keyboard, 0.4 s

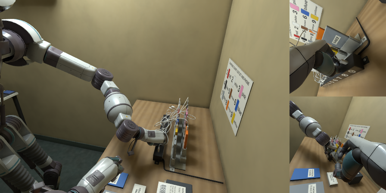R -107 511 401, 14 84 52, 61 -49 62, 8, tips 24 38 133, 26 79 135, 8 54 93. L 95 655 734, 26 82 51, -96 28 3, 0, tips 18 -46 153, 25 -70 155, 9 -55 83. Base. Camera 718, 1 44 90, 100 -2 0

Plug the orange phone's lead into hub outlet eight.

L> z10 thumb 1 11 1 index -1 -8 1 middle 0 1 6
